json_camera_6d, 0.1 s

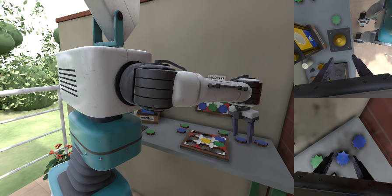R 515 210 761, 17 95 28, 31 22 -93, 71. L -153 5 873, -2 98 22, -48 18 -86, 70. Base. Camera 390, 2 -98 -22
{"right": {"position": [0.515, 0.210, 0.761], "rotation": [0.935, -0.245, 0.256, 0.310, 0.216, -0.926], "gripper": 0.071}, "left": {"position": [-0.153, 0.005, 0.873], "rotation": [0.876, 0.120, -0.468, -0.483, 0.185, -0.856], "gripper": 0.070}, "base": [0.000, 0.000, 0.000]}

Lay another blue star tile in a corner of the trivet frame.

{"right": {"position": [0.515, 0.214, 0.762], "rotation": [0.935, -0.245, 0.256, 0.310, 0.217, -0.926], "gripper": 0.031}, "left": {"position": [-0.153, 0.005, 0.873], "rotation": [0.876, 0.121, -0.467, -0.482, 0.183, -0.857], "gripper": 0.070}, "base": [0.000, 0.000, 0.000]}
